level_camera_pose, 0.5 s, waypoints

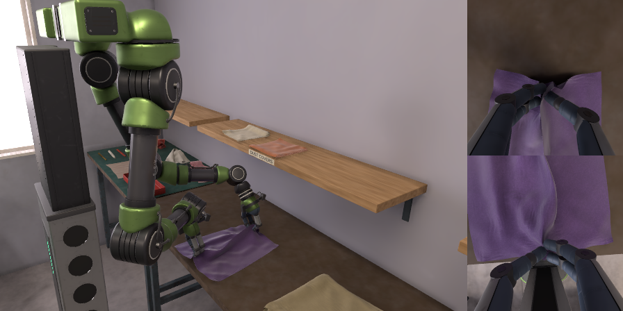R -136 777 1156, 18 98 7, 58 -5 -81, 0, tips 0 -7 143, 12 6 145, -12 9 145. L 83 776 1324, 14 98 16, 59 5 -81, 0, tips 0 7 144, 12 -7 146, -12 -13 146. Base. Camera 1607, 0 33 94, 100 0 0
R466694539518598507558495419000t500500500i500500500m500500500 L521694581514598516559505419000t500500500i500500500m500500500 B500500500

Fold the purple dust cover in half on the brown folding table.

R466690537518598509557497418000t500502500i500497499m500499499 L522690578519597516557503418000t500497499i500504498m500502499
